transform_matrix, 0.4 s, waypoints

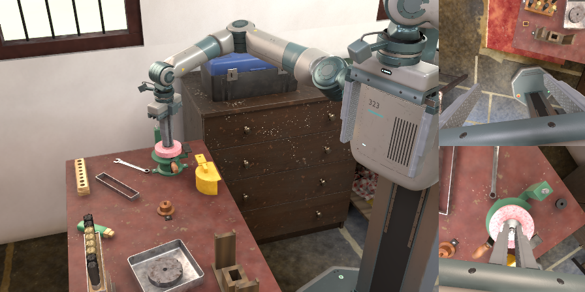R 413 -671 120, 0 0 -100, -94 -33 0, 12. L 501 202 546, 0 0 -100, 0 -100 0, 128. Base. Camera 1123 571 972, -51 -68 -52, -79 61 -1
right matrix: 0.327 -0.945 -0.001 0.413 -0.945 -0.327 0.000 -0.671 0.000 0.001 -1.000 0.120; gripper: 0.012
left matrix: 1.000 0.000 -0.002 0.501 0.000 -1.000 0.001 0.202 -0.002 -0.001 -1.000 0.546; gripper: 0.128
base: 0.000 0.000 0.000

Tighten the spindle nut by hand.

right matrix: 0.435 -0.900 -0.001 0.413 -0.900 -0.435 0.002 -0.671 -0.002 0.000 -1.000 0.121; gripper: 0.027
left matrix: 1.000 0.000 -0.001 0.501 0.000 -1.000 0.000 0.202 -0.001 0.000 -1.000 0.546
